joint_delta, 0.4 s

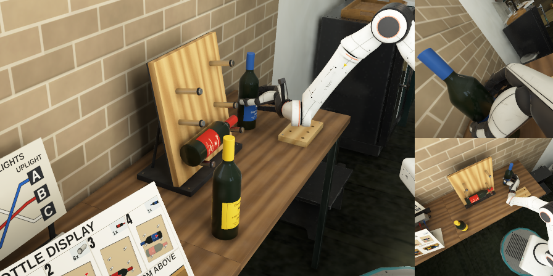R joints 34 42 109 64 -65 77, 609 -533 122, 80 -54 -27, -56 -83 1, 68, tips 21 22 177, 30 110 178, 6 111 178, -18 111 172, -39 108 155. Torso joints 489. Base. Camera 930 1244 897, -8 -88 -47, -100 8 2

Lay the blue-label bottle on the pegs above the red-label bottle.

R495434527517519436485t503532494i499484498m500490498r500496499l500500500 B500500500
